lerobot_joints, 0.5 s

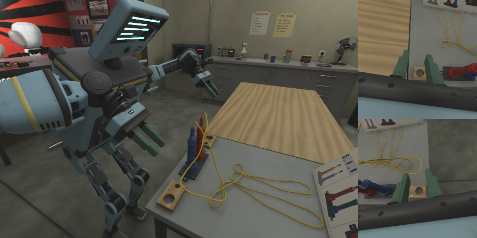R joints 151 65 -101 136 -115 71 69, 508 -240 237, 76 11 -64, 15 -99 1, 31. L joints 146 66 -95 134 65 -73 -115, 515 250 237, 76 -9 -65, -14 -99 -2, 31. Torso joints 353. Base. Camera 721 -535 497, -41 80 -45, 89 46 1
{"right_j1.pos": 151.4, "right_j2.pos": 65.2, "right_j3.pos": -100.9, "right_j4.pos": 136.1, "right_j5.pos": -115.2, "right_j6.pos": 70.6, "right_j7.pos": 68.7, "right_grip.pos": 28, "left_j1.pos": 146.1, "left_j2.pos": 66.1, "left_j3.pos": -95.2, "left_j4.pos": 134.3, "left_j5.pos": 65.2, "left_j6.pos": -72.7, "left_j7.pos": -114.8, "left_grip.pos": 28, "t1.pos": 353.3, "forward.pos": 0.0, "left.pos": 0.0, "turn_left.pos": 0.0}

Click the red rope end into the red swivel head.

{"right_j1.pos": 151.1, "right_j2.pos": 66.1, "right_j3.pos": -100.8, "right_j4.pos": 135.5, "right_j5.pos": -114.3, "right_j6.pos": 70.1, "right_j7.pos": 66.8, "right_grip.pos": 28, "left_j1.pos": 146.1, "left_j2.pos": 66.0, "left_j3.pos": -95.2, "left_j4.pos": 134.3, "left_j5.pos": 65.2, "left_j6.pos": -72.8, "left_j7.pos": -114.8, "left_grip.pos": 28, "t1.pos": 353.3, "forward.pos": 0.1, "left.pos": -0.2, "turn_left.pos": 0.0}
